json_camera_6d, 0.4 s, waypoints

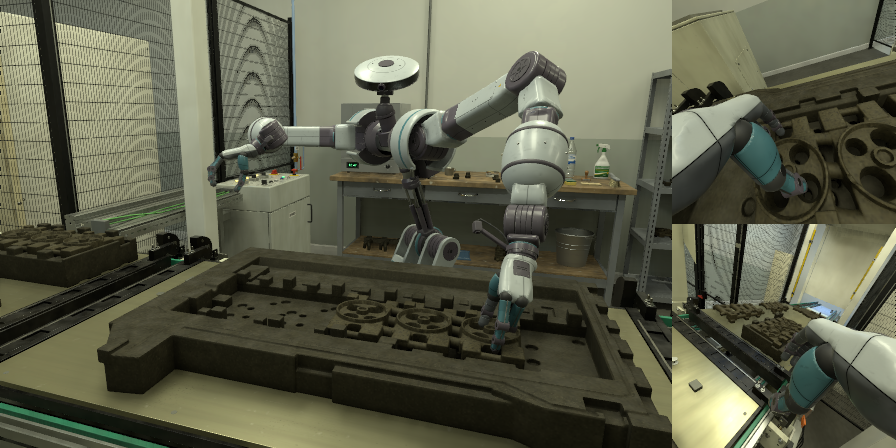R -394 -142 1696, -25 97 -5, -96 -26 -8, 65, tips 22 15 153, 29 101 154, 5 101 155. L 329 226 992, -26 93 25, 10 -23 97, 60, tips 29 -1 153, 25 -107 156, 9 -56 78. Camera 1411, 0 -97 -23
{"right": {"position": [-0.394, -0.142, 1.696], "rotation": [0.086, -0.029, -0.996, -0.963, -0.258, -0.075], "gripper": 0.065, "thumb": [0.022, 0.015, 0.153], "index": [0.029, 0.101, 0.154], "middle": [0.005, 0.101, 0.155]}, "left": {"position": [0.329, 0.226, 0.992], "rotation": [-0.961, -0.276, 0.037, 0.104, -0.233, 0.967], "gripper": 0.060, "thumb": [0.029, -0.001, 0.153], "index": [0.025, -0.107, 0.156], "middle": [0.009, -0.056, 0.078]}}

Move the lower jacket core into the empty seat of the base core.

{"right": {"position": [-0.393, -0.142, 1.696], "rotation": [0.086, -0.029, -0.996, -0.963, -0.258, -0.075], "gripper": 0.065, "thumb": [0.023, 0.016, 0.153], "index": [0.029, 0.101, 0.154], "middle": [0.005, 0.101, 0.155]}, "left": {"position": [0.333, 0.202, 0.990], "rotation": [-0.968, -0.242, -0.065, -0.002, -0.254, 0.967], "gripper": 0.035, "thumb": [0.022, -0.021, 0.153], "index": [0.022, -0.093, 0.155], "middle": [0.009, -0.054, 0.086]}}
